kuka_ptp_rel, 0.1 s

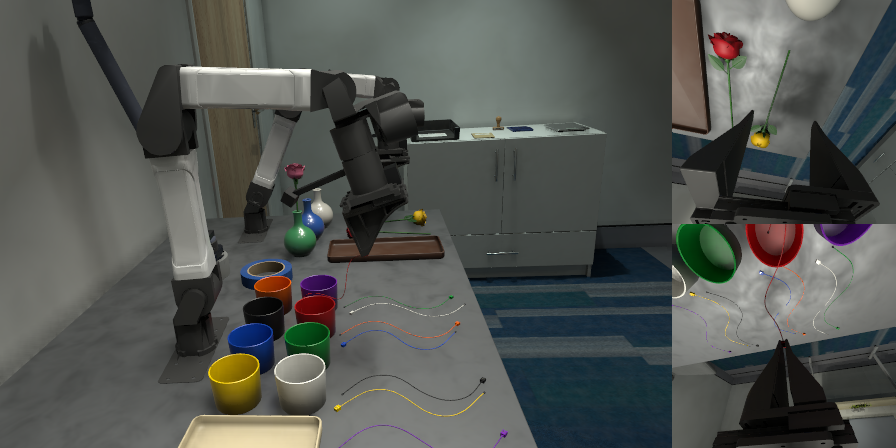R joints 2 -1 96 68 93 8, 351 -293 161, 29 -5 -96, 11 99 -2, 5. L joints 0 25 73 83 89 0, 396 296 124, -2 -2 -100, 0 100 -2, 75. Camera 340 -1037 454, -4 95 -32, 100 2 -7

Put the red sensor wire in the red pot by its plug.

R: PTP_REL {A1 -0.98, A2 0.04, A3 -0.03, A4 0.85, A5 0.19, A6 3.06}
R: GRIP(0.0)
